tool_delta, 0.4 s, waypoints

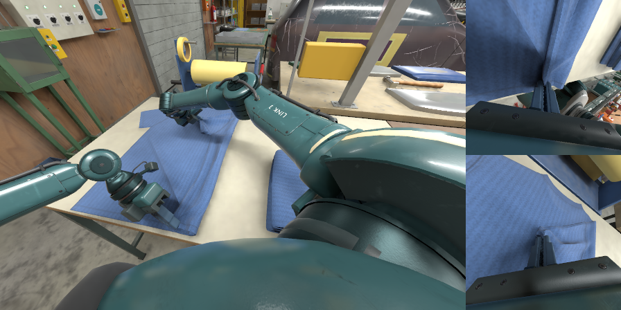R -159 396 638, 28 69 66, 77 -58 27, 3. L -153 404 158, 53 81 -23, 80 -58 -18, 3. Base. Head -38 45. Camera 1247, 0 71 71, 100 0 0

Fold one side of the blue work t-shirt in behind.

R503497500500500500503 L500499499500500500502 B500500500
